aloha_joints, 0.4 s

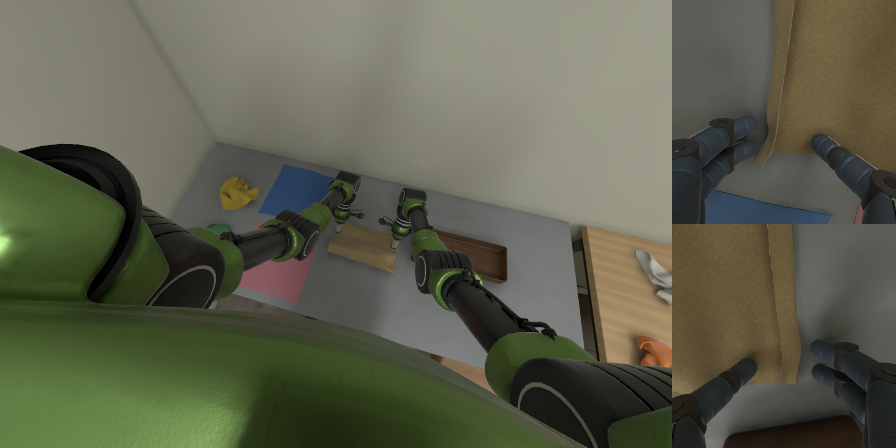R joints -14 28 37 8 -100 13, 520 -100 823, 8 0 -100, 100 0 8, 45, tips 0 -31 145, 12 30 147, -12 31 147. L joints -11 25 42 6 -102 10, 518 128 824, 8 0 -100, -100 0 -8, 45, tips 0 31 146, 12 -30 147, -12 -31 147. Torso joints 802. Base. Head 18 66. Camera 92 18 1784, 39 13 -91, 30 -95 0
[-0.189, 0.442, 0.732, 0.110, -1.775, 0.180, 0.35, 0.000, 0.031, 0.146, 0.012, -0.030, 0.147, -0.012, -0.031, 0.147, -0.240, 0.491, 0.644, 0.143, -1.737, 0.219, 0.36, 0.000, -0.031, 0.145, 0.012, 0.030, 0.147, -0.012, 0.031, 0.147, 0.802, 0.000, 0.000, 0.000, 0.310, 1.145]

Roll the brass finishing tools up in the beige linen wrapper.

[-0.190, 0.444, 0.731, 0.103, -1.739, 0.180, 0.35, 0.000, 0.031, 0.145, 0.012, -0.030, 0.147, -0.012, -0.031, 0.147, -0.244, 0.468, 0.690, 0.127, -1.705, 0.227, 0.36, 0.000, -0.032, 0.145, 0.012, 0.031, 0.146, -0.012, 0.031, 0.146, 0.802, 0.000, 0.000, 0.000, 0.310, 1.145]
